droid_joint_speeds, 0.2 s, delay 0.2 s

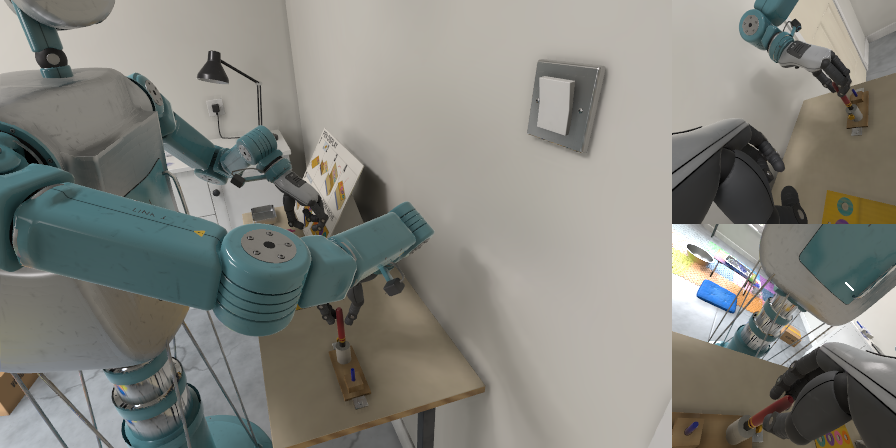R joints 74 15 -86 61 110 -93 -112, 428 -80 856, -7 2 -100, -91 41 7, 15, tips 15 31 125, 24 62 125, 6 61 126. L joints 23 43 -35 138 34 -77 24, 388 141 922, 6 -4 -100, -82 56 -7, 11, tips 17 -28 106, 17 -66 108, 6 -44 74. Torso joints 324. Base. Camera 401 -644 1353, 6 88 -47, 99 -11 -8

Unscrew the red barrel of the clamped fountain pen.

[-0.32, 0.85, 0.08, 1.31, -0.73, 1.59, 2.24, 0.79, 0.000, 0.000, 0.000, 0.000, 0.000, 0.000, 0.000, 0.000, 0.000, 0.00, 0.00, 0.00, 0.00, 0.00, 0.00, 0.00, 0.88, 0.000, 0.000, 0.000, 0.000, 0.000, 0.000, 0.000, 0.000, 0.000, 0.000, 0.000, 0.000, 0.00]
